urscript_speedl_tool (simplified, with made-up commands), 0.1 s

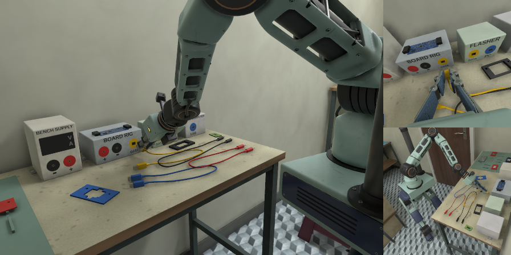R -163 292 807, -51 60 62, 76 -2 65, 15. Camera 340, -1 28 96, 100 4 0

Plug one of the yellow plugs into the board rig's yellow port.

speedl(in_tool([0.027, -0.012, 0.003, -0.03, 0.16, 0.03]), a=5)
rq_move(241)
